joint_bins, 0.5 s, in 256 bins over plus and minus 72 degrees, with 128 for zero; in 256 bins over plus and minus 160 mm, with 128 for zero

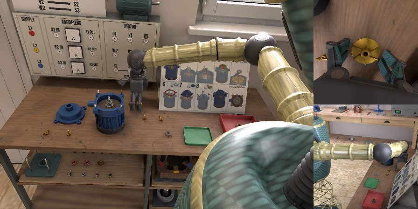R joints 99 26 71 89 98 75 -7, 809 -36 13, 0 0 -100, 93 -38 0, 88. Torso joints 556. Base. Camera -17 257 693, 71 -35 -62, -38 -92 7

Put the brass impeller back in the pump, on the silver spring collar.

128 128 128 128 128 128 128 101 128 128 128 128
